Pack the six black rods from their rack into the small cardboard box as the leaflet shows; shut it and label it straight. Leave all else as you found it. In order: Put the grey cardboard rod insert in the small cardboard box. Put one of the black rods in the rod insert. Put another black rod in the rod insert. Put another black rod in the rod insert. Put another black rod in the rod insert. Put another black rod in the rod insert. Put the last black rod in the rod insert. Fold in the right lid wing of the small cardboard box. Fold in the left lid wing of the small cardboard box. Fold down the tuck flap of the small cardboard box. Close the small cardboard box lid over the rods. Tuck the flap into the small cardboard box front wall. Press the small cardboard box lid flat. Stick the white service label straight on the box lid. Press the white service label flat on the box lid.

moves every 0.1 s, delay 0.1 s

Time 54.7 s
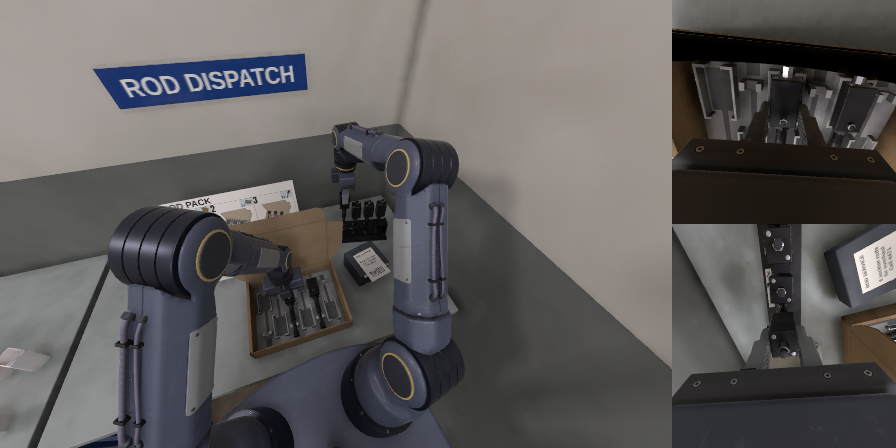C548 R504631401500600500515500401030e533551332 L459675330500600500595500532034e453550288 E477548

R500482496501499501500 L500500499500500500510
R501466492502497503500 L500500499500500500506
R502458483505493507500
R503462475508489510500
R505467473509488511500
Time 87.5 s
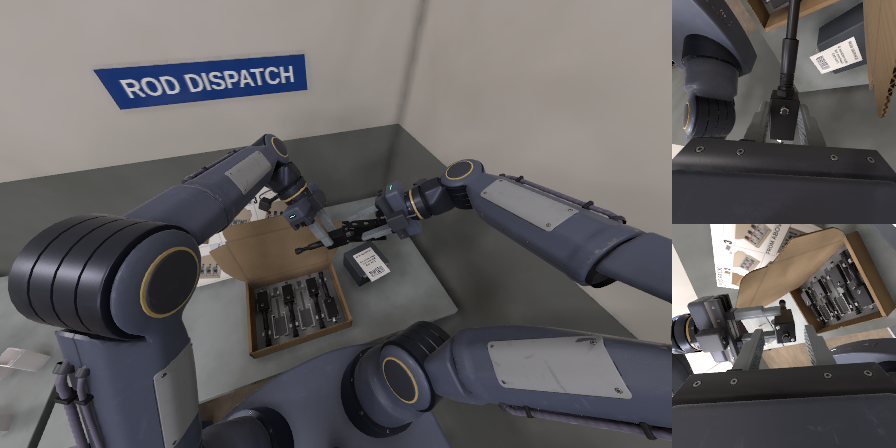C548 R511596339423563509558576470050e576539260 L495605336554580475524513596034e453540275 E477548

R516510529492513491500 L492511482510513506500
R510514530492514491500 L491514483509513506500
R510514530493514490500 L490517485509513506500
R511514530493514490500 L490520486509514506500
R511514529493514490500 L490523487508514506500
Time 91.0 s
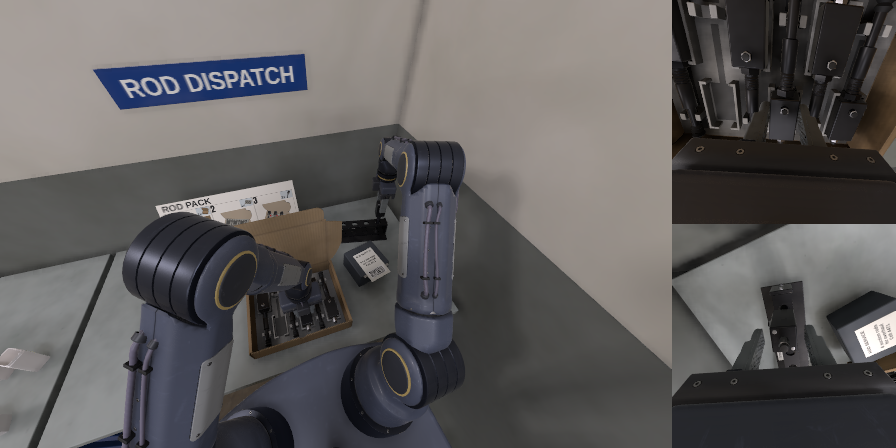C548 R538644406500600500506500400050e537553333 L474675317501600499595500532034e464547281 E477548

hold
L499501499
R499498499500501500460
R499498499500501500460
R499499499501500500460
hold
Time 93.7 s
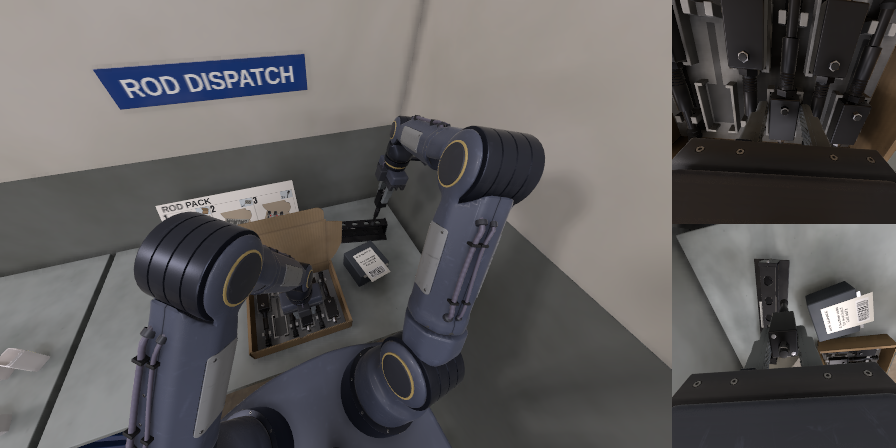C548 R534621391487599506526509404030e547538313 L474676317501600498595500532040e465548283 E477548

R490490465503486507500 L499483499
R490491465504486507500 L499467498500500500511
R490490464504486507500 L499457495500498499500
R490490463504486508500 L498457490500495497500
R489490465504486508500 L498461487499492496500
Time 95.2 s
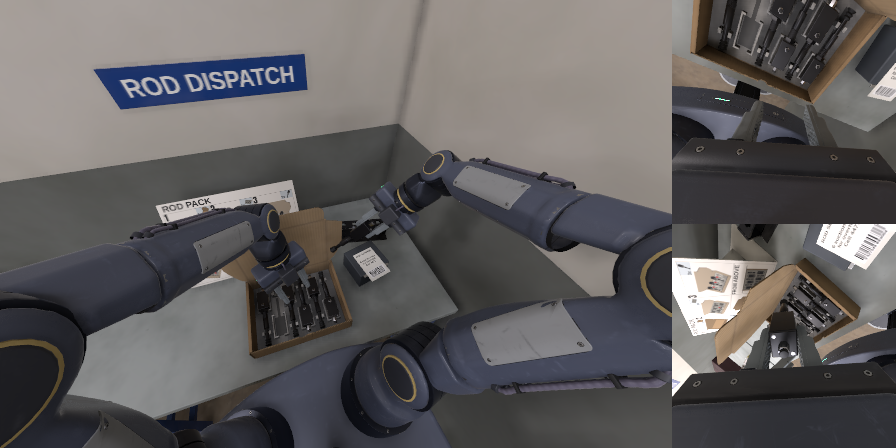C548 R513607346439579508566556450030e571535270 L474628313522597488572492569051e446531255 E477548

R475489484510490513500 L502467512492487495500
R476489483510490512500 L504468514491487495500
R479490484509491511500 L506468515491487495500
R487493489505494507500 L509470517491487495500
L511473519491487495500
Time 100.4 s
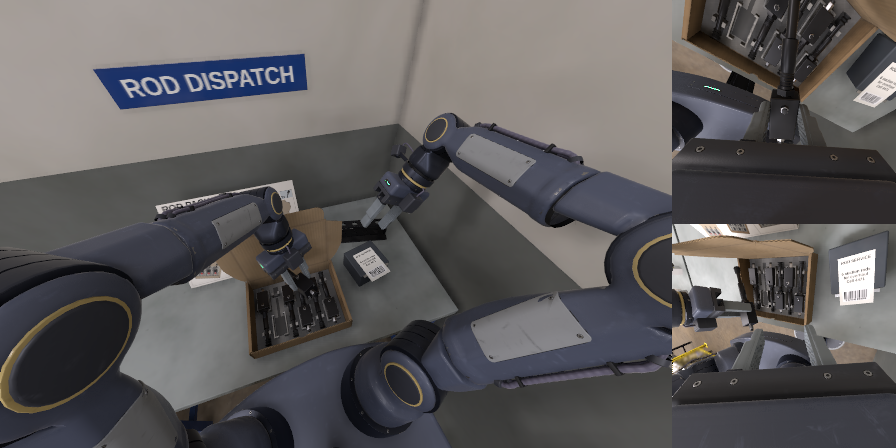C548 R519597341453587486579549538050e570535275 L475629318524596483569496572034e450533261 E477548

R506503504507485490500 L481527486506514505500
R506503505507485490500 L481526487506514505500
R506503505507485490500 L480526488507514506500
R506502504507485490500 L478527490508514506500
R506502504507485490500 L476528494509515506500
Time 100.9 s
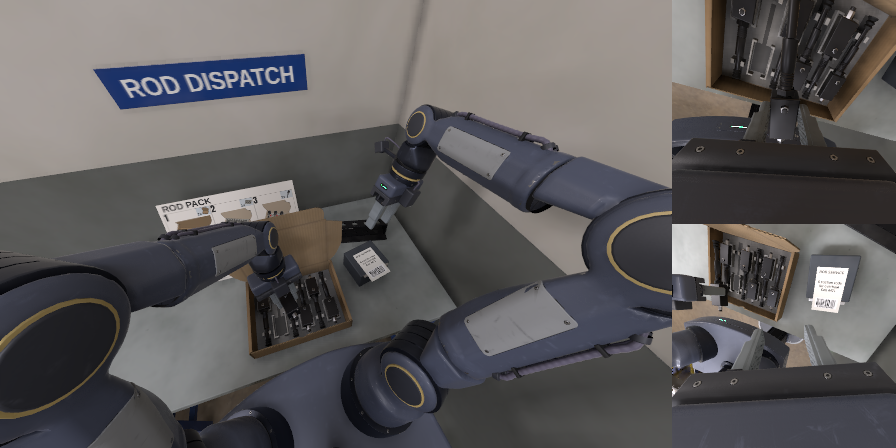C548 R523599344472595488572529563050e568534279 L465643312511599489585496553034e449533260 E477548

R506502505506486491500 L476529498508515506500
R506502505506486490500 L481531500506512505500
R506502506507485490500 L488531501504507503500
R506502505507485490500 L494521500502503502500
R505501505506486491500
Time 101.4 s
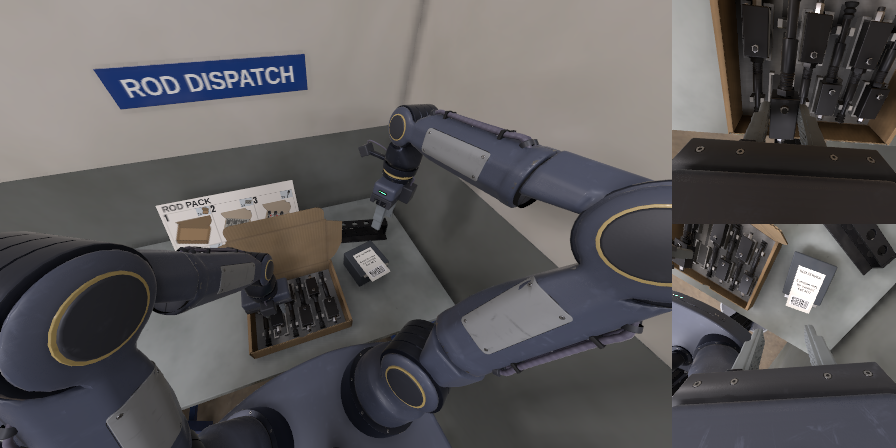C548 R526601348491599494555509583050e566534281 L455659311501600499595499533034e450536267 E477548

R503500502504491494500 L500499498501500500500
R501500500502497498500
hold
hold
L500510499499500500500
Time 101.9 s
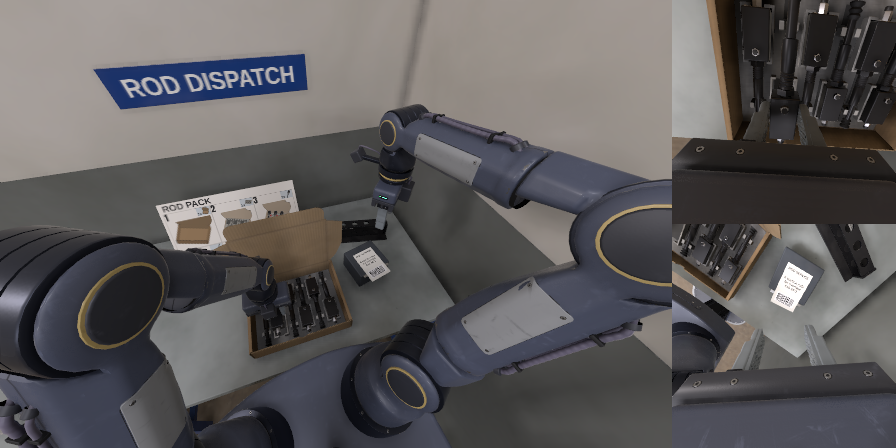C548 R528601350500600500544500590050e566534282 L455661311500600501595499532034e450536269 E477548

L499520498498500500500
L499522499
L499516499
L500513498
L500513498
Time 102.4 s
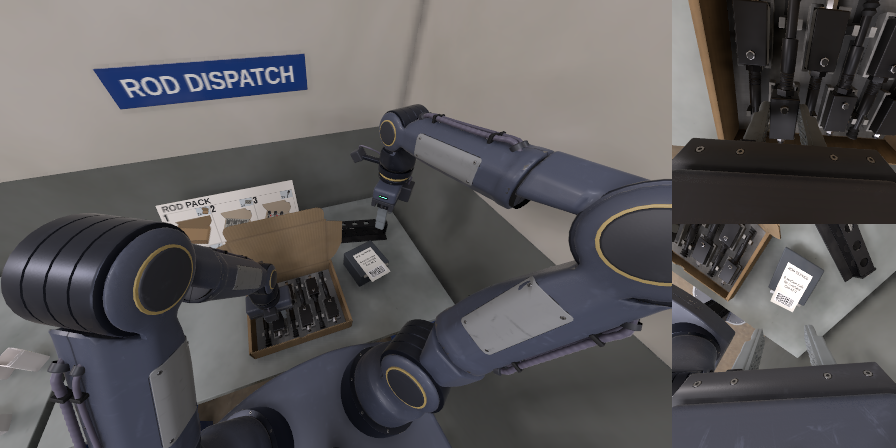C548 R528601350500600500544500590050e566534282 L454669311500600498595500532034e451541276 E477548

L499513498
L499512499
L500507499
hold
hold
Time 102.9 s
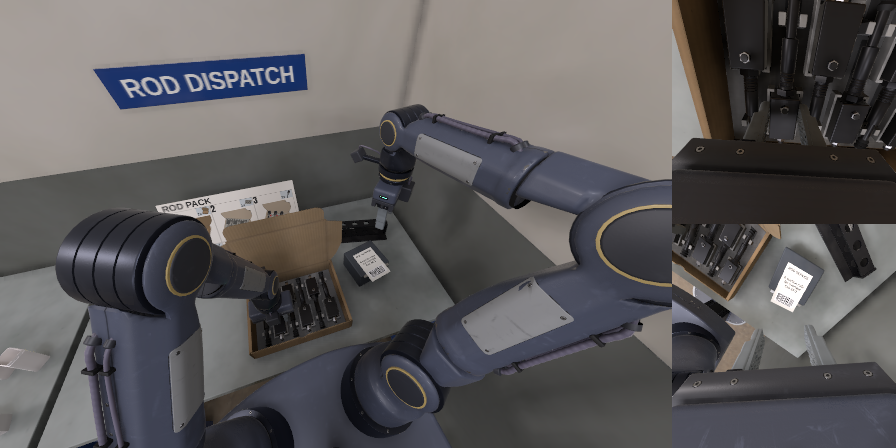C548 R528601350500600500544500590050e566534282 L454675311500600499595500532034e452544281 E477548

L500501499499500499510
L500501499499500499506
hold
hold
hold
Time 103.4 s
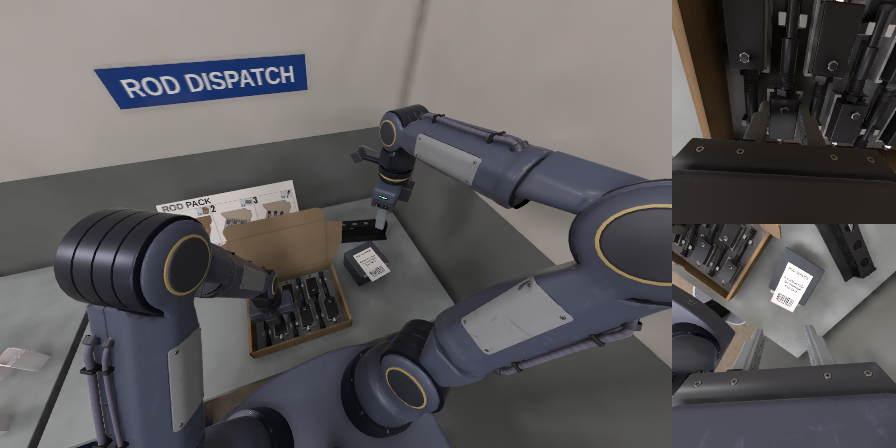C548 R528601350500600500544500590050e566534282 L455675311501600498595500532036e452544282 E477548

L499500498500500500500
L499499498
hold
hold
hold
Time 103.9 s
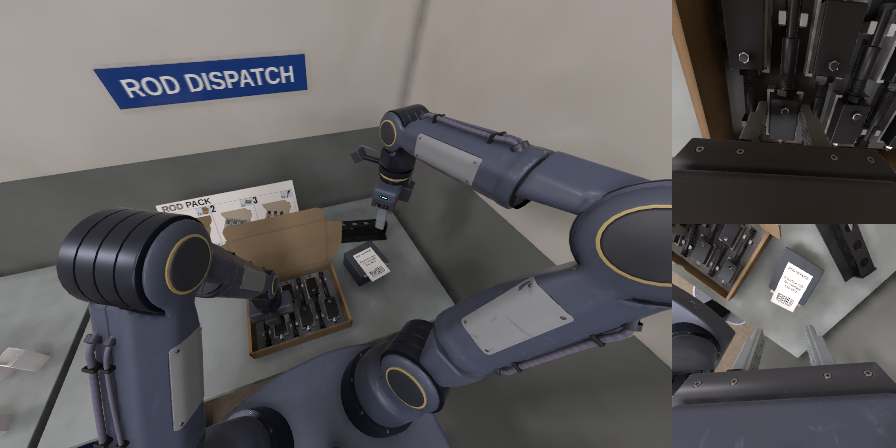C548 R528601350500600500544500590050e566534282 L454676311501600498595500532040e452545282 E477548

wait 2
L500492499
L500479499
L500468499
L500463499
L499465499
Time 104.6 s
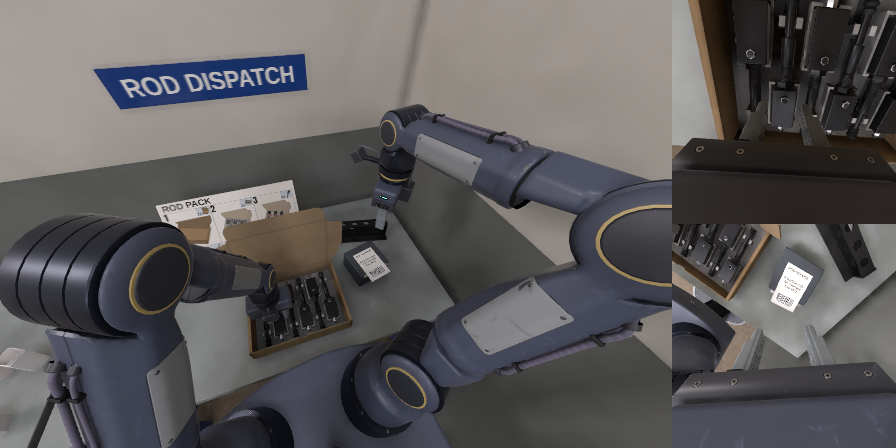C548 R528601350500600500544500590050e566534282 L455667311501600498595500532040e451540276 E477548

L499470499e498487475
L500476499
L500479499
L500484499
L500491499
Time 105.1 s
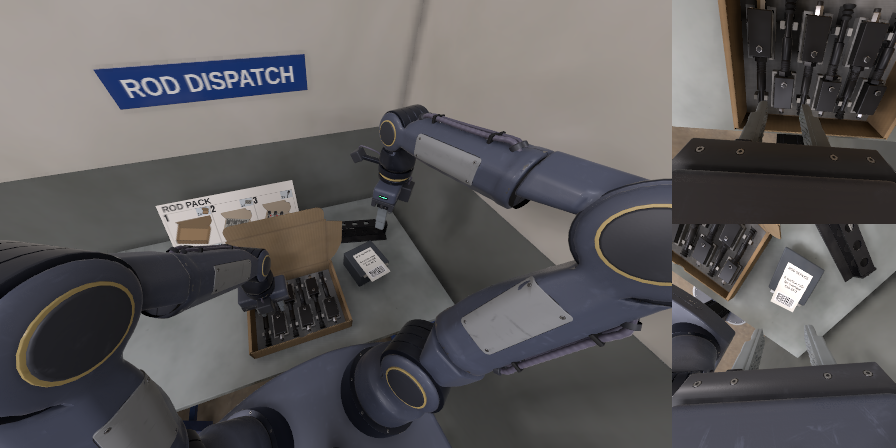C548 R528601350500600500544500590050e566534282 L454653311501600498595500532040e449534263 E477548

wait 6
L500500498
hold
hold
L499500499
B496499498
B484497492
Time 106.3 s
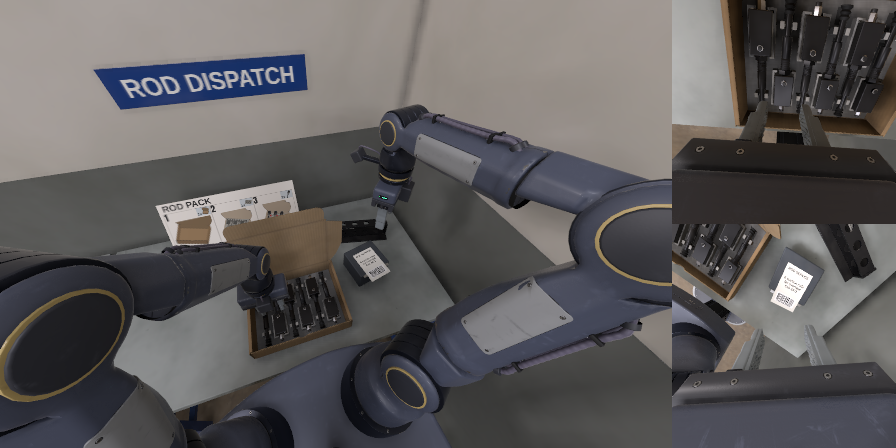C548 R528601350500600500544500590050e566534282 L455652311501600498595500532040e449533262 E477548

B467494484
B454492477
B449492475
B454493477
B465494482
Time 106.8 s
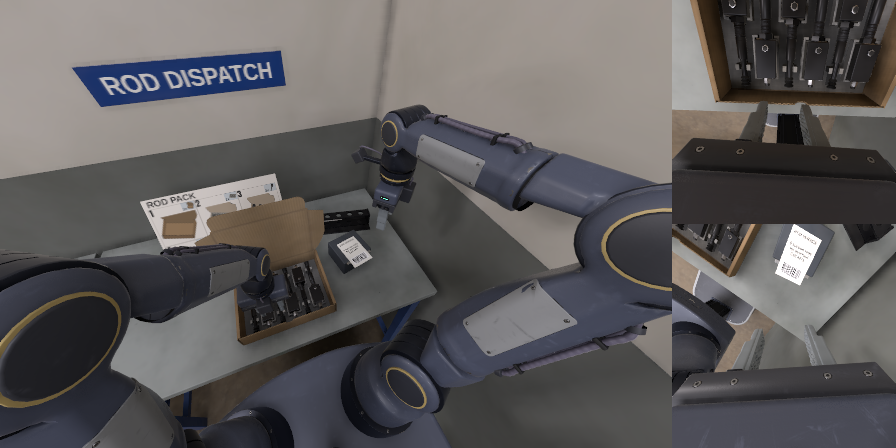C548 R528601349500600500544500590050e566534282 L454652310501600498595500532040e448533262 E477548

B484497491
hold
hold
hold
hold
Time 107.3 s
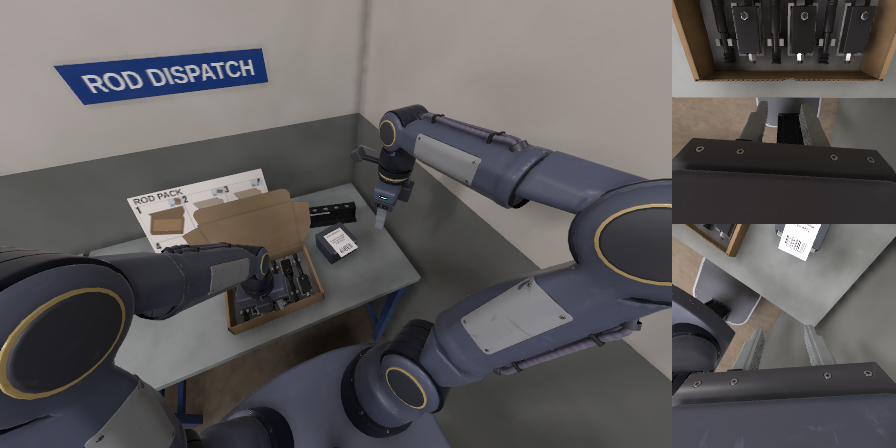C548 R527601350500600500544500590050e566533282 L454652311501600498595500532040e449533262 E477548

hold
hold
hold
R488500506500495501484 L493488506501507500495
R477501512500490502500 L486476513502514499500
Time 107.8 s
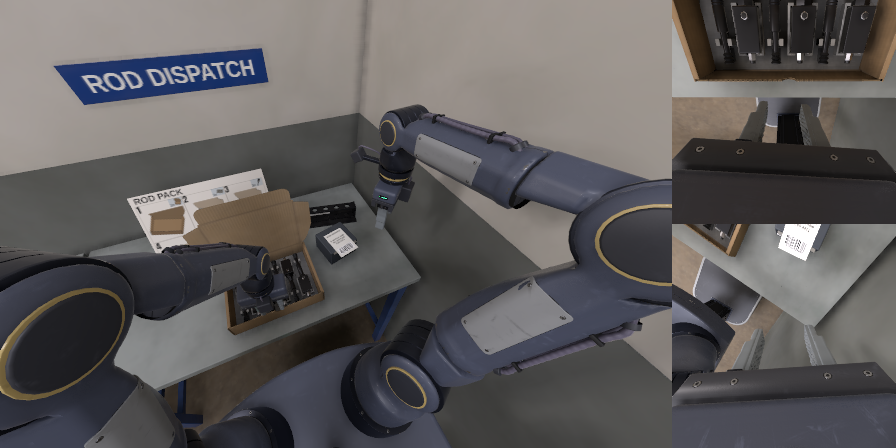C548 R528601350500600500544500590050e566534282 L454652311501600498595500532040e449533262 E477548

R470502517500487502500 L481470518502518499500
R470503516500487502500 L482472517502518499500
R471502517501487502500 L484472517502518500500
R471502516501487502500 L484473516502517500500
R472502516501487502500 L484473516502517500500
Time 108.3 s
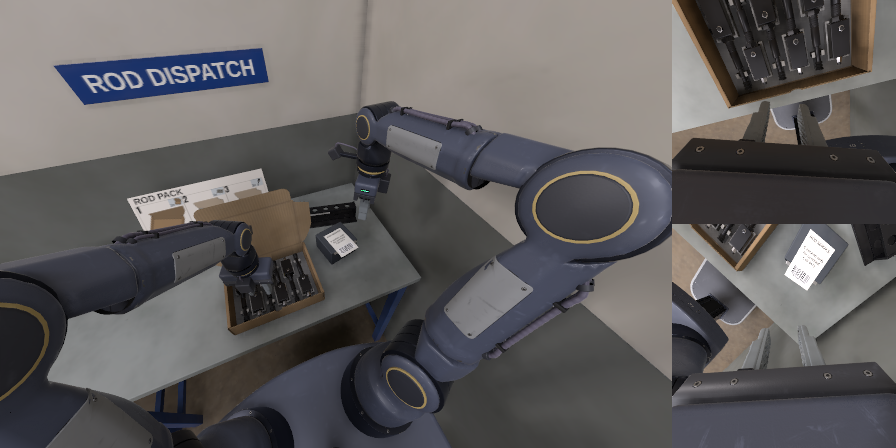C548 R514603358497600499525501597034e557532292 L447639319502600501600498504035e439532257 E477548

R471503516500487503500 L484472517502517499500
R472502517500488503500 L484472517502517499500
R471502517501487502500 L483471517502518499500
R471502517501487502500 L482471517502519500500
R471502516501487503500 L483471517502518500500
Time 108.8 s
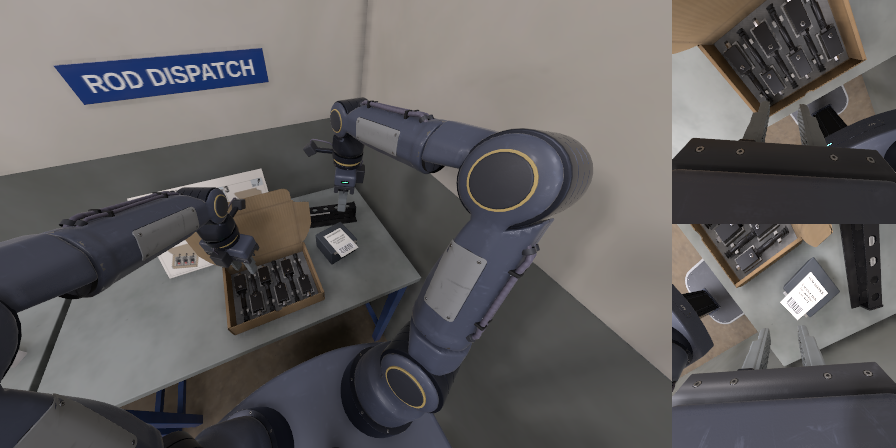C548 R500604366493600498502502600034e546533302 L438625328504600503596497473035e433532255 E477548

R472502516500488503500 L484472517503517499500
R471502516500487502500 L485471516503518499500
R471502517500487502500 L484471516502518499500
R472503516501487502500 L484472516502517500500
R472503516501487503500 L484473516502517500500
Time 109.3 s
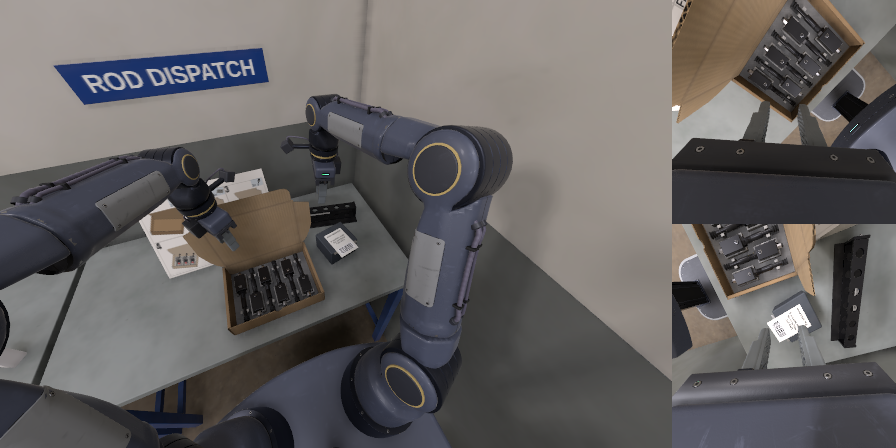C548 R484606375490599496479502598034e535538313 L430610337507600506583497444035e429533257 E477548

R473503516501488503500 L485474516502517499500
R478508513500490502500 L483474518502517499500
R484513509500493501500 L482476520502518499500
R492510504 L481479523502518499500
L481484525502518499500
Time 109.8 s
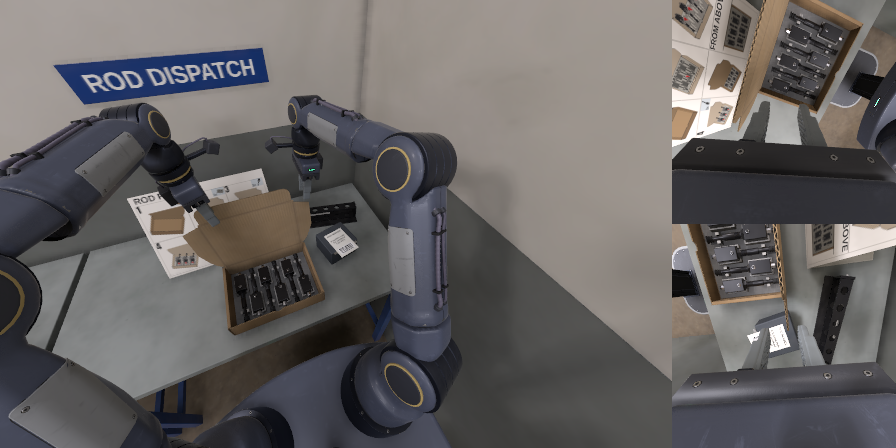C548 R472609382488599494461501592034e526544322 L421597346510599506562499421035e425537264 E477548

L483496523502516499500
L486506519502513500500
L491508511501507500500
hold
hold
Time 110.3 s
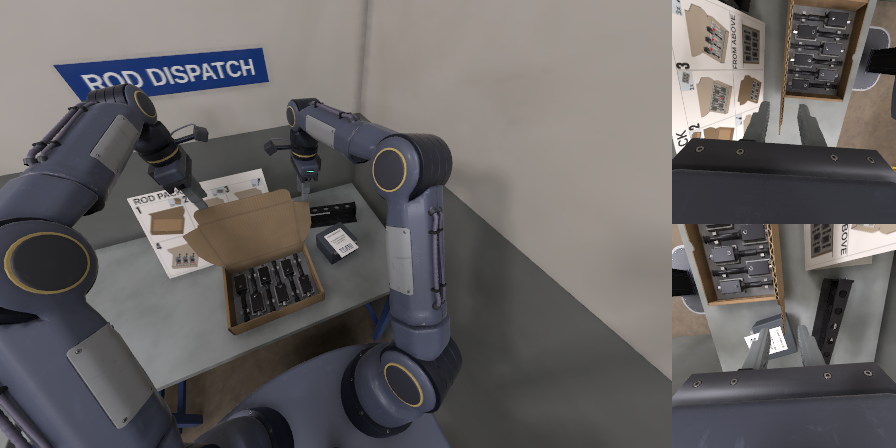C548 R471610383487599494460500592034e525545323 L412595356513599505540500408035e422545277 E477548

hold
hold
hold
R501500499
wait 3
R500510499500499500500 L501507499
